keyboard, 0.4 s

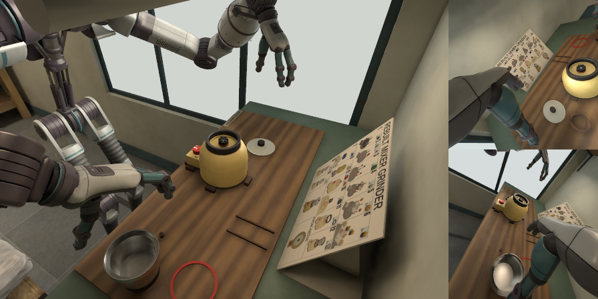R -205 420 316, 1 100 0, 72 -1 69, 119, tips 21 -32 141, 30 149 141, 6 149 142. L 159 337 847, -1 100 0, -51 -1 86, 119, tips 22 14 152, 33 -128 154, 9 -130 154. Base. Camera 629, -1 62 78, 100 2 0

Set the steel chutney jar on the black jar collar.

R> a14 f47 s26 q5
